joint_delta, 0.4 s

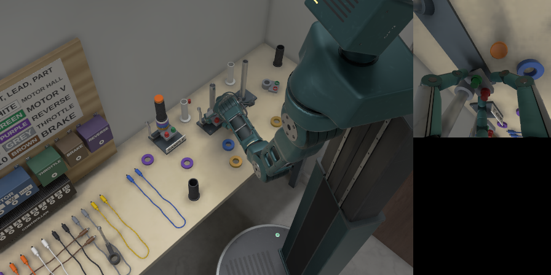R joints 81 11 76 -29 -43 -121, 136 -475 60, 15 -27 -95, 51 84 -15, 53, tips 0 -39 152, 23 13 149, -34 20 152. Torso joints 811. Base. Camera 418 460 1338, -14 -56 -82, -97 25 -1

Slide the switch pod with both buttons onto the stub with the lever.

R500500500501499499502t500498500i501501500m499501500 B500500500
